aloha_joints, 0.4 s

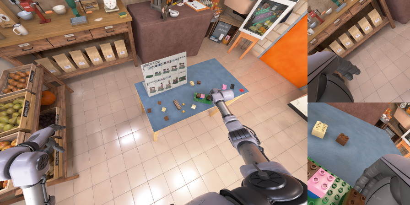R joints 11 41 57 26 -41 26, 462 -683 46, 1 1 -100, 78 -63 0, 25, tips 15 25 124, 22 65 125, 5 66 125, -12 43 56, -28 41 51. L joints 11 36 130 32 -97 22, 471 364 308, 0 0 -100, -100 0 0, 96, tips 15 12 123, 26 -105 124, 5 -106 125, -16 -106 122, -40 -102 103. Torso joints 528. Base. Head -23 62. Camera 219 -25 843, 43 -18 -88, -39 -92 0
[0.186, 0.620, 2.267, 0.553, -1.698, 0.385, 1.00, 0.015, 0.012, 0.123, 0.026, -0.105, 0.124, 0.005, -0.106, 0.125, -0.016, -0.106, 0.122, -0.040, -0.102, 0.103, 0.197, 0.712, 0.998, 0.461, -0.719, 0.451, 0.26, 0.015, 0.025, 0.124, 0.022, 0.065, 0.125, 0.005, 0.066, 0.125, -0.012, 0.043, 0.056, -0.028, 0.041, 0.051, 0.528, 0.000, 0.000, 0.000, -0.399, 1.083]

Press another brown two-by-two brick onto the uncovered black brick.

[0.186, 0.624, 2.267, 0.555, -1.697, 0.387, 1.00, 0.015, 0.012, 0.123, 0.026, -0.105, 0.124, 0.005, -0.106, 0.125, -0.016, -0.106, 0.122, -0.040, -0.102, 0.103, 0.205, 0.704, 0.986, 0.454, -0.715, 0.448, 0.11, 0.019, 0.059, 0.112, 0.020, 0.046, 0.118, 0.005, 0.050, 0.119, -0.012, 0.043, 0.056, -0.028, 0.041, 0.051, 0.528, 0.000, 0.000, 0.000, -0.397, 1.083]
